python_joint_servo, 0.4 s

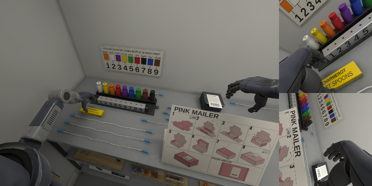R joints 62 79 -58 99 83 -78 -23, 522 -250 1181, 25 -10 -96, 64 77 9, 65, tips 15 6 124, 20 87 125, 4 86 125, -13 87 122, -28 89 109. L joints 79 50 -70 77 55 -56 -12, 528 468 928, 7 0 -100, -100 -2 -7, 67, tips 15 -6 124, 21 -87 125, 4 -87 125, -12 -88 121, -27 -88 109. Torso joints 659. Base. Head 16 43. Camera 113 23 1525, 70 20 -68, 28 -96 0
right.servo_j([1.082, 1.376, -1.018, 1.734, 1.454, -1.365, -0.395])
right.gripper.move(0.065)
right.move_thumb(0.015, 0.006, 0.124)
right.move_index(0.020, 0.087, 0.125)
right.move_middle(0.004, 0.086, 0.125)
right.move_ring(-0.013, 0.087, 0.122)
right.move_little(-0.028, 0.089, 0.109)
left.servo_j([1.380, 0.873, -1.224, 1.347, 0.959, -0.979, -0.217])
left.gripper.move(0.067)
left.move_thumb(0.015, -0.006, 0.124)
left.move_index(0.021, -0.087, 0.125)
left.move_middle(0.004, -0.087, 0.125)
left.move_ring(-0.012, -0.088, 0.121)
left.move_little(-0.027, -0.088, 0.109)
torso.move(0.659)
base.move(0.000, 0.000, 0.000)
head.move(0.281, 0.752)

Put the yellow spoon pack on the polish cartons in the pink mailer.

right.gripper.move(0.066)
right.move_middle(0.004, 0.087, 0.125)
right.move_ring(-0.013, 0.088, 0.122)
left.servo_j([1.377, 0.843, -1.233, 1.317, 0.946, -0.943, -0.243])
left.gripper.move(0.066)
left.move_little(-0.027, -0.090, 0.110)
